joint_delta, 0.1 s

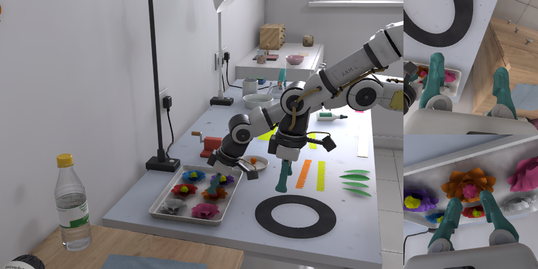R joints -24 70 -9 45 1 43 19, 670 20 791, 40 2 -92, -5 100 0, 26. L joints -3 14 0 112 0 48 3, 457 162 913, 11 0 -99, 0 100 0, 72. Torso joints 556. Camera 340 1081 1386, 30 -88 -37, -95 -31 -3

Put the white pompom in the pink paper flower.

R522426516589502475451506 L500500500500500500501500
